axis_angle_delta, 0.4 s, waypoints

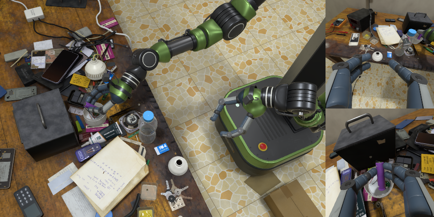R 929 -94 76, 85 -12 -51, -23 -96 -16, 12, tips 0 -13 145, 12 15 146, -12 16 146. L 605 172 187, 82 7 -57, 9 -100 0, 40, tips 0 29 146, 12 -28 147, -12 -28 147. Camera 982 458 1060, -24 -41 -88, -91 40 7

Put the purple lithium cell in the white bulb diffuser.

right position: -0.2 0.8 -1.1; rotation: -0.19 0.95 -0.23 7.0; gripper: 0.0; thumb: 0.0 1.2 -0.5; index: 0.0 -1.1 -0.5; middle: 0.0 -1.3 -0.5
left position: 0.0 0.0 0.0; gripper: 4.0; thumb: 0.0 0.0 0.0; index: 0.0 0.0 0.0; middle: 0.0 0.0 0.0
